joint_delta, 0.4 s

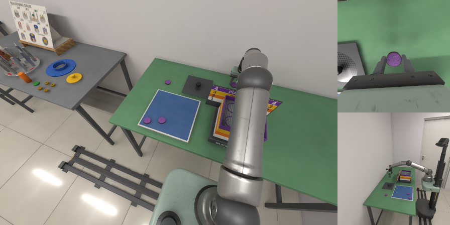R joints -8 60 -19 54 20 59 -9, 765 -4 75, 15 0 -99, 0 -100 0, 44. Torso joints 508. Base. Camera -1 175 688, 53 20 -83, 36 -93 0

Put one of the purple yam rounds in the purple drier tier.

R489377491587477539491498 B500500500
